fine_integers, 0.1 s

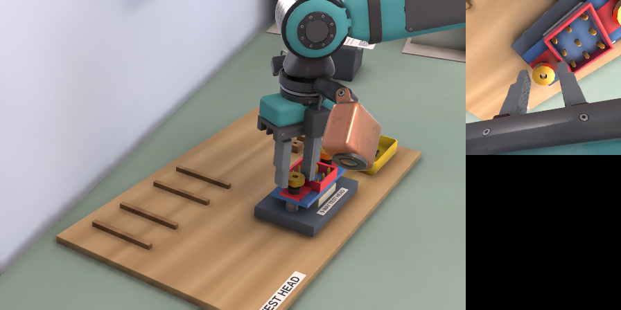R 578 373 89, 0 0 -100, -43 -90 0, 36. Camera 200 1178 575, 46 -76 -46, -84 -53 5
57814,37256,8860,-30589,6973,-40,3595

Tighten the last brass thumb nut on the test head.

57825,37295,8807,-31361,-1045,-6,3595
